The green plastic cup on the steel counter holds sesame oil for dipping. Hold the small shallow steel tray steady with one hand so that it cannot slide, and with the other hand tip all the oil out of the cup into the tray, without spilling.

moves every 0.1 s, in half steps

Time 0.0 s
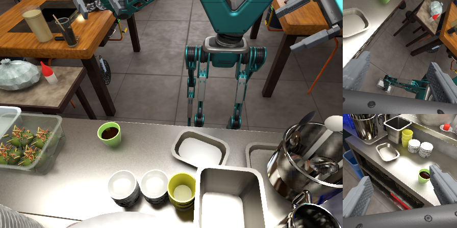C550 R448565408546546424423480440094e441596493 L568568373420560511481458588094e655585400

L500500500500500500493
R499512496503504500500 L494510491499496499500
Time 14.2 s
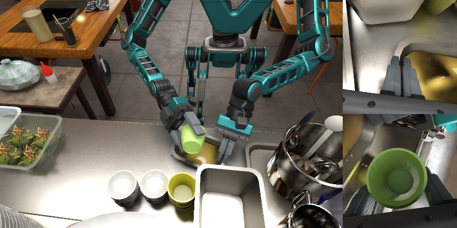C550 R510620326542513410550414511069e457611443 L531641323470577444411499546006e610599394

hold
hold
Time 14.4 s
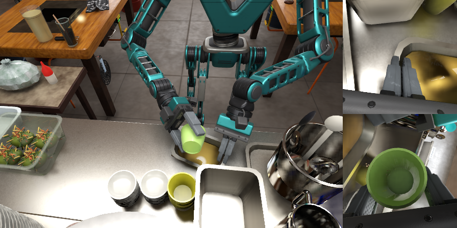C550 R510620326542513410550414511069e457611443 L531641323470577444411499546006e610599394

hold
hold
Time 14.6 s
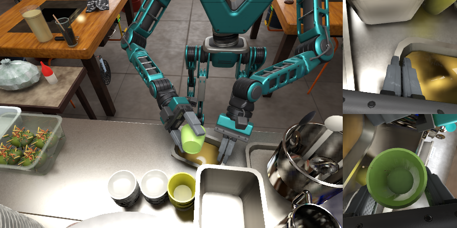C550 R510620326542513410550414511069e457611443 L531641323470577444411499546006e610599394

hold
hold
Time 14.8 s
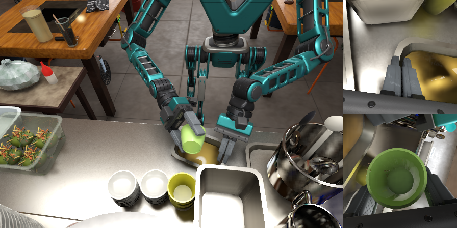C550 R510620326542513410550414511069e457611443 L531641323470577444411499546006e610599394

hold
hold
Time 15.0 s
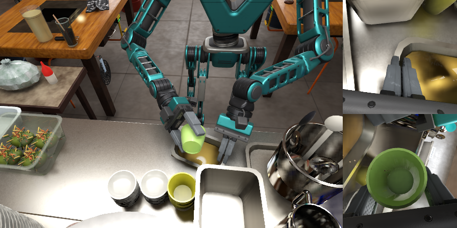C550 R510620326542513410550414511069e457611443 L531641323470577444411499546006e610599394

hold
hold
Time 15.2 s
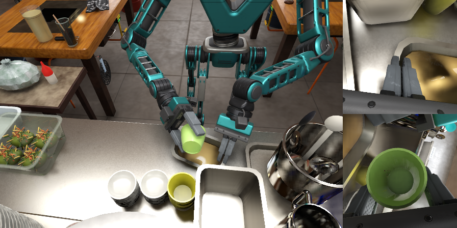C550 R510620326542513410550414511069e457611443 L531641323470577444411499546006e610599394

hold
hold
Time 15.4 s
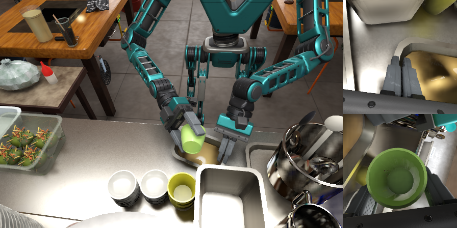C550 R510620326542513410550414511069e457611443 L531641323470577444411499546006e610599394

hold
hold
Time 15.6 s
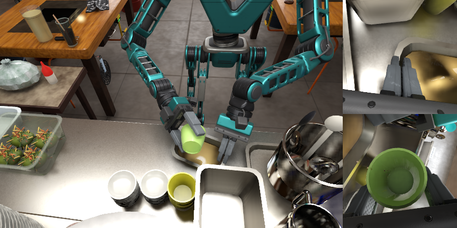C550 R510620326542513410550414511069e457611443 L531641323470577444411499546006e610599394

hold
hold
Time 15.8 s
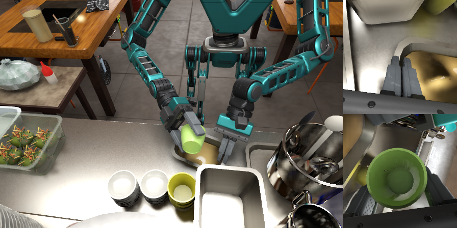C550 R510620326542513410550414511069e457611443 L531641323470577444411499546006e610599394

hold
hold
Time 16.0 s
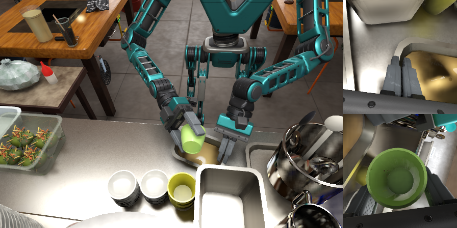C550 R510620326542513410550414511069e457611443 L531641323470577444411499546006e610599394

hold
hold
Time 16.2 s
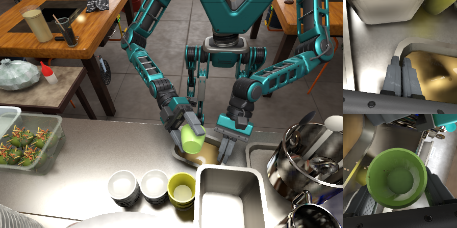C550 R510620326542513410550414511069e457611443 L531641323470577444411499546006e610599394

hold
hold
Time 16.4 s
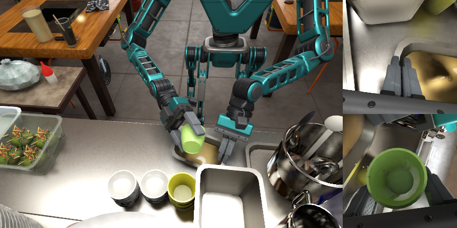C550 R510620326542513410550414511069e457611443 L531641323470577444411499546006e610599394

hold
hold
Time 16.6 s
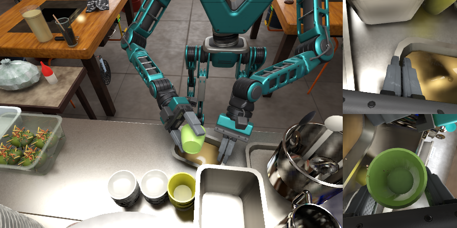C550 R510620326542513410550414511069e457611443 L531641323470577444411499546006e610599394

hold
hold
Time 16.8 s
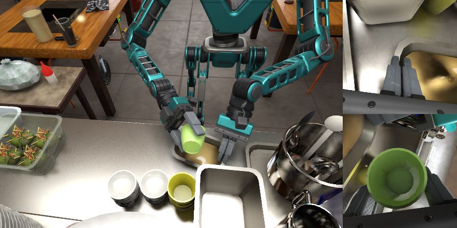C550 R510620326542513410550414511069e457611443 L531641323470577444411499546006e610599394

hold
hold
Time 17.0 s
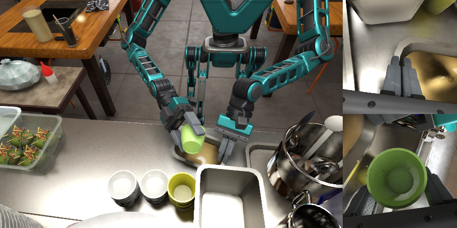C550 R510620326542513410550414511069e457611443 L531641323470577444411499546006e610599394

hold
hold
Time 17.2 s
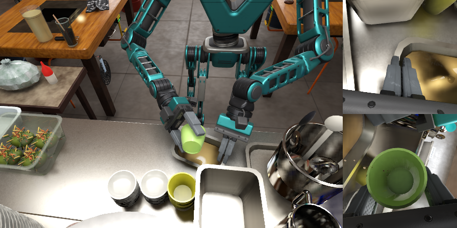C550 R510620326542513410550414511069e457611443 L531641323470577444411499546006e610599394

hold
hold
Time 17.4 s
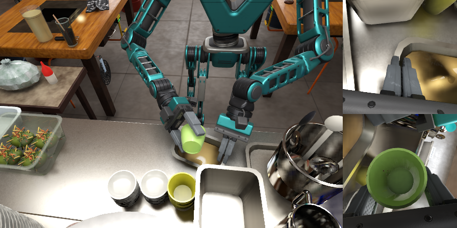C550 R510620326542513410550414511069e457611443 L531641323470577444411499546006e610599394

hold
hold
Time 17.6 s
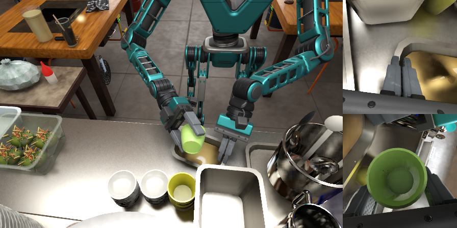C550 R510620326542513410550414511069e457611443 L531641323470577444411499546006e610599394

hold
hold
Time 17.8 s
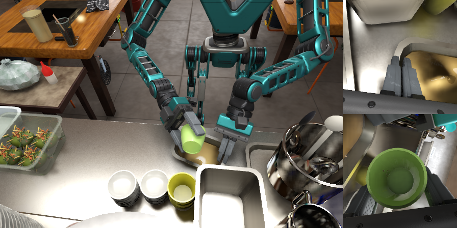C550 R510620326542513410550414511069e457611443 L531641323470577444411499546006e610599394

hold
hold
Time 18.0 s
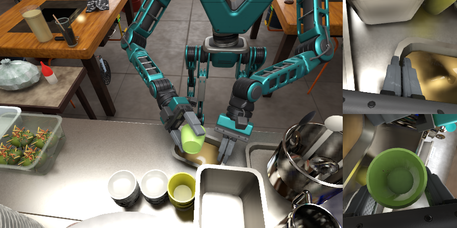C550 R510620326542513410550414511069e457611443 L531641323470577444411499546006e610599394

hold
hold
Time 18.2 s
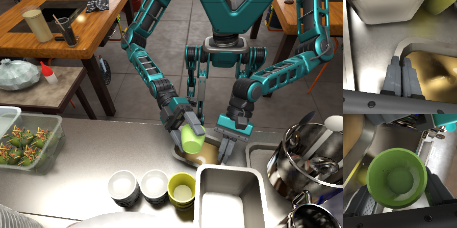C550 R510620326542513410550414511069e457611443 L531641323470577444411499546006e610599394

hold
hold
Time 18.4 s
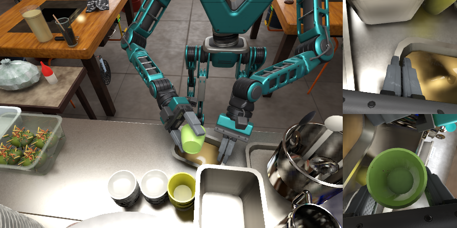C550 R510620326542513410550414511069e457611443 L531641323470577444411499546006e610599394

hold
hold
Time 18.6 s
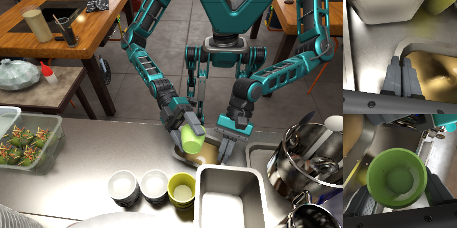C550 R510620326542513410550414511069e457611443 L531641323470577444411499546006e610599394

R500502497507500499500
R499506493516502496500
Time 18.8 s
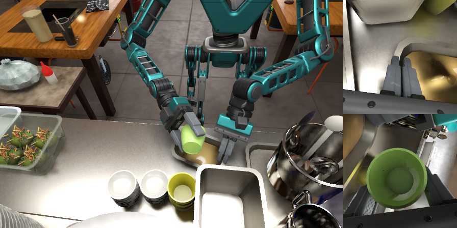C550 R510620326542515411549413509069e457610442 L531641323470577444411499546006e610599394

R497508491524502496500
R497508491530504496500
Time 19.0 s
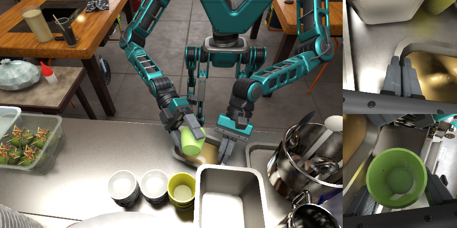C550 R510621325541524412548412498069e456609440 L531641323470577444411499546006e610599394

R494510491533506493500
R496510490534506492500
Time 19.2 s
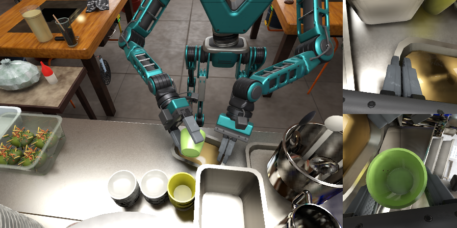C550 R509623324540534415545412486069e456607438 L531641323470577444411499546006e610599394

R494508491535508493500
R493508493535510493500
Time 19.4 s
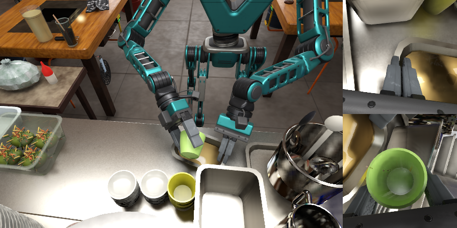C550 R509623323538544419542414472069e457605435 L531641323470577444411499546006e610599394

R492508494534512492500
R492510494533514491500
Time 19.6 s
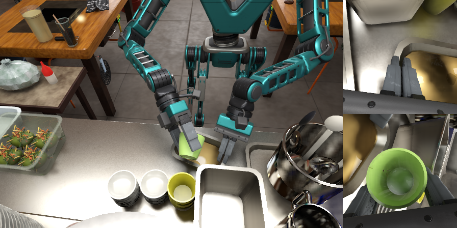C550 R508624322536553424537417459069e458603432 L531641323470577444411499546006e610599394

R492510497533516491500
R490508498530516491500
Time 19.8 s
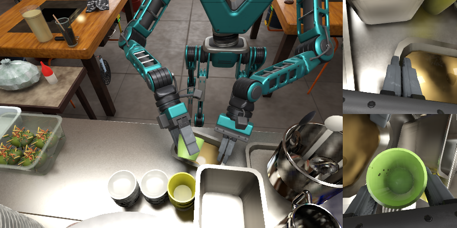C550 R507626322534561428532421447069e459602429 L531641323470577444411499546006e610599394

R489506500528518489500
R489506503528520489500
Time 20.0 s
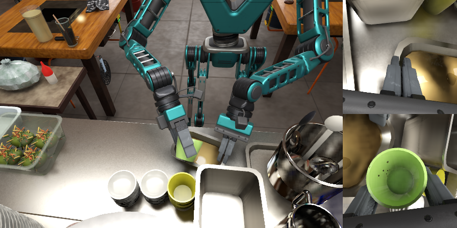C550 R505626322531567433524426437069e460601427 L531641323470577444411499546006e610599394

R482502507524522488500
R473500510519526485500
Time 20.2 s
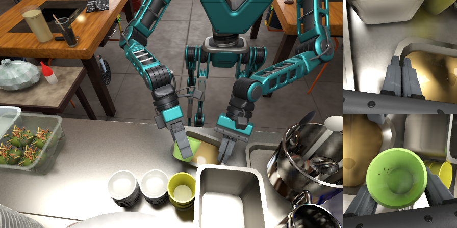C550 R504626323530571436517430430069e461600425 L531641323470577444411499546006e610599394

R463496514513528482500
R457494516506530480500 L500500500497500497522
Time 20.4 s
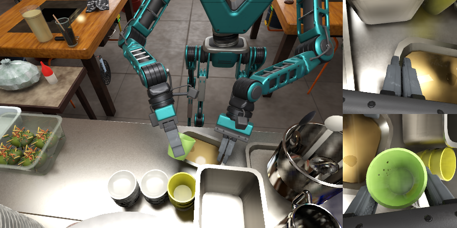C550 R499626324527572436501434425069e460600426 L531641323470577444411499546006e610599394

R453496518505532482500
R455496516505532482500
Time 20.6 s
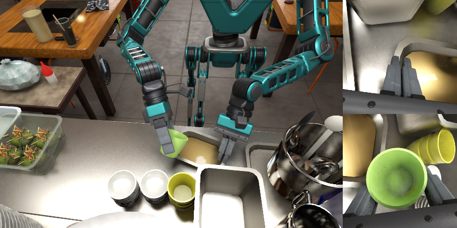C550 R494625326524571434487435425069e457601430 L532641323470577443411499546011e610599394

R456496515505530482500
R457498516505530482500
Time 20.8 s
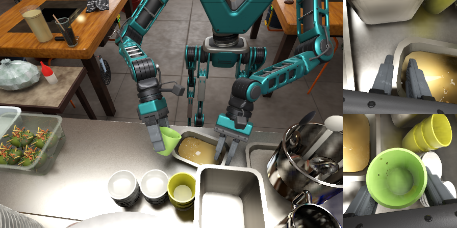C550 R490625328522571433477437426069e455602433 L532641323471577443411500546024e610599394

R457498516505532482500 L499498499500500500500
R460498516505532482500
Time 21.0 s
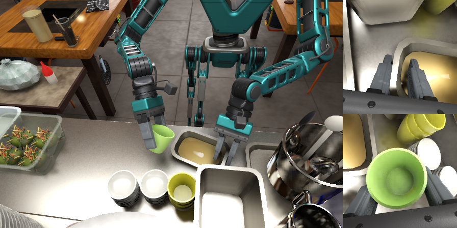C550 R485625330519571432463441428069e454603436 L531641323471577443411500546028e610599394

R459500515506530480500 L500500500
R462500515506530480500
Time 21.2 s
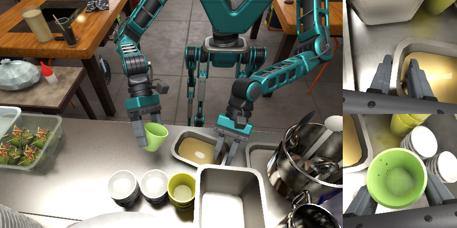C550 R481625331517571431451445432069e453603438 L531641323471577443411500546028e609599394

R460500516505532482500e498512521
R460500516505532482500 L500498500
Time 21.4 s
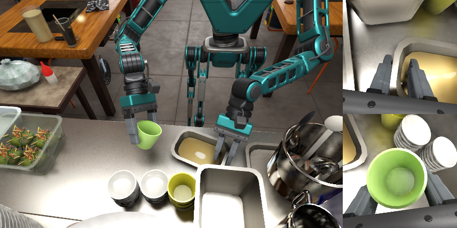C550 R475624334513571431436452440069e452604440 L531641323471577443411500546028e610599394

R460502516505530482500 L500492500
R459502515505530482500 L500484500
